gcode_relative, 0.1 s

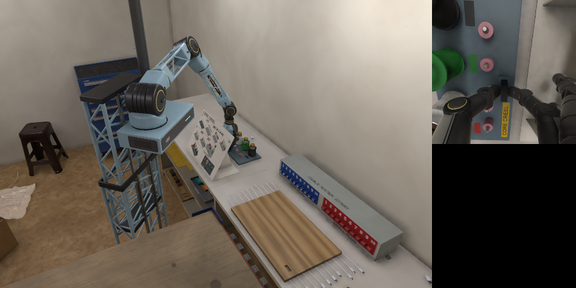R 225 638 48, 0 -1 -100, -70 -71 1, 11, tips 0 -18 176, 30 95 176, 0 16 178, -30 99 175. Base. Camera 759 -1016 1156, -30 79 -53, 94 34 -2

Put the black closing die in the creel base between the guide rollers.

G91 G1 X0.0 Y0.0 Z0.0 A0.0 B0.0 C0.0 S22.3
M100 (thumb) 0.0 -5.4 0.0
M100 (index) 0.0 10.0 -5.0
M100 (middle) 0.0 3.2 0.0
M100 (ring) 0.0 8.2 -5.1
